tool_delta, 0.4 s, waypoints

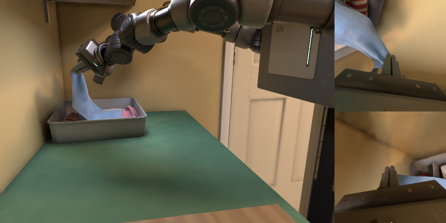R -360 35 1042, -83 27 48, 50 74 45, 2. L -301 55 821, -82 32 47, -54 -72 -44, 2. Base. Camera 301, 0 24 97, 100 0 0

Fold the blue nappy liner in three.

R501504496496499499499 L499496497503501499498 B500500500
